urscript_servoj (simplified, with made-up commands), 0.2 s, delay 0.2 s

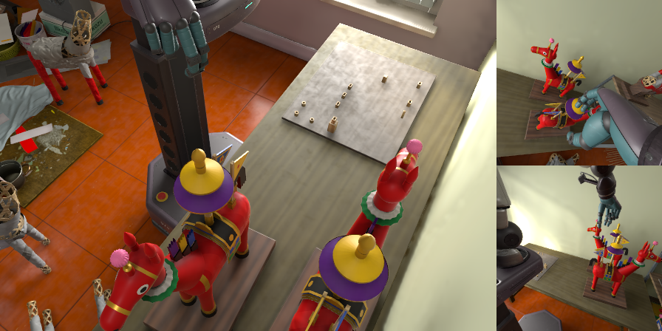R joints 8 -1 -51 107 -148 -49 122, 345 -302 1270, 0 0 -100, 96 -28 0, 50, tips 15 14 125, 24 80 125, 6 80 126, -10 40 66, -22 39 60. Torso joints 812. Base. Camera 734 -622 1672, -37 45 -81, 77 63 0
servoj([0.1385, -0.0116, -0.8828, 1.8688, -2.5848, -0.8543, 2.1230])
rq_move(122)
set_thumb([0.015, 0.014, 0.125])
set_index([0.024, 0.080, 0.125])
set_middle([0.006, 0.080, 0.126])
set_ring([-0.010, 0.040, 0.066])
set_little([-0.022, 0.039, 0.060])
set_torso([0.812])
set_base([0.000, 0.000, 0.0000])

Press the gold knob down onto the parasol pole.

servoj([0.1402, -0.0069, -0.8836, 1.8736, -2.5785, -0.8507, 2.1156])
rq_move(120)
set_middle([0.006, 0.079, 0.125])
set_ring([-0.010, 0.041, 0.066])
set_base([0.000, 0.000, 0.0004])
